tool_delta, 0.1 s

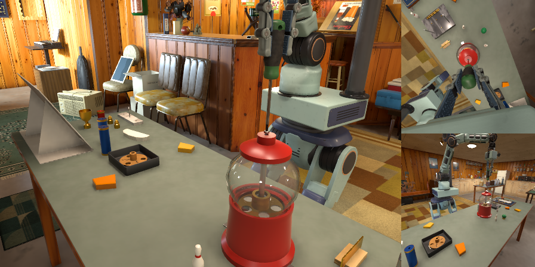R 130 39 544, 0 100 0, -92 0 -39, 30. Base. Camera 486, 0 36 93, 100 0 0

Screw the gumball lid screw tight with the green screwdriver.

R501502504500500556470 B500500500
